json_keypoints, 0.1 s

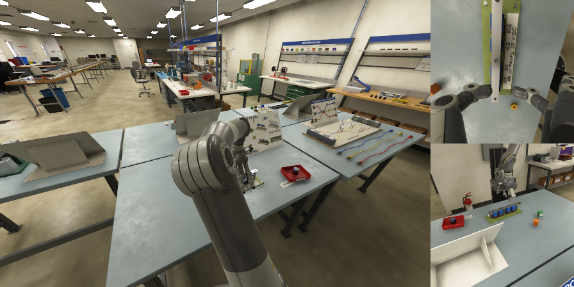R 577 -47 133, 0 0 -100, -96 -29 0, 37, tips 0 -31 158, 30 120 161, 0 29 161, -30 124 157. Base. Camera 29 143 696, 83 -13 -54, -15 -99 0
{"arm": {"points": [577.3, -46.8, 252.5, 604.3, -39.2, 132.5, 550.1, -55.4, 132.6], "thumb": [0.0, -31.1, 158.2], "index": [30.3, 120.1, 161.1], "middle": [0.0, 28.8, 160.5], "ring": [-30.3, 124.2, 157.3]}, "base": [0.0, 0.0, 0.000]}

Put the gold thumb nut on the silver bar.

{"arm": {"points": [577.4, -46.7, 252.5, 608.4, -37.8, 132.4, 545.9, -56.5, 132.6], "thumb": [0.0, -38.1, 165.2], "index": [30.3, 122.7, 159.1], "middle": [0.0, 35.8, 166.5], "ring": [-30.3, 124.7, 156.9]}, "base": [0.1, 0.0, 0.000]}
